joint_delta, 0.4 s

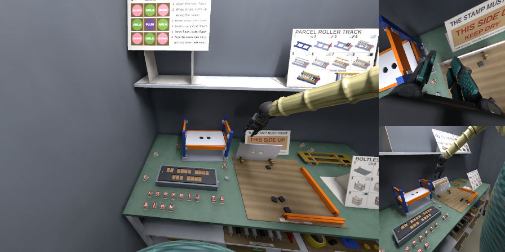R joints 140 34 18 107 -83 -30 -87, 823 -323 305, 46 -1 -89, -52 -81 -27, 36. Torso joints 790. Base. Camera 138 7 805, 81 8 -58, 10 -100 0

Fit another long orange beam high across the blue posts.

R499551443474625432649500 B500500500
